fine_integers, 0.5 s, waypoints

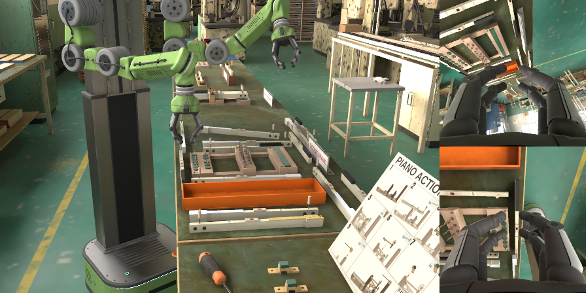R 507 -32 157, 0 0 -100, -49 -87 0, 21, tips 18 -18 146, 18 18 147, -18 18 147, -18 -19 146. L 467 464 354, 52 -24 -82, 70 67 24, 21, tips 18 19 147, 18 -18 147, -18 -18 147, -18 18 147. Base. Camera 1706 -781 634, -76 56 -34, 59 80 0
50680,-3246,15725,30353,-8019,-46,2062,1842,-1829,14643,1842,1833,14666,-1842,1834,14666,-1842,-1868,14647,46686,46382,35356,10712,22952,-27,2094,1842,1872,14651,1842,-1822,14670,-1842,-1822,14669,-1842,1826,14669,0,0,0

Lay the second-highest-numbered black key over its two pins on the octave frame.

50828,-4054,10441,30359,-8027,-24,2085,1842,-1842,14713,1842,1805,14677,-1842,1805,14678,-1842,-1797,14676,46677,46325,31000,10716,22955,-26,2140,1842,1833,14584,1842,-1847,14624,-1842,-1846,14623,-1842,1851,14623,3,4,1
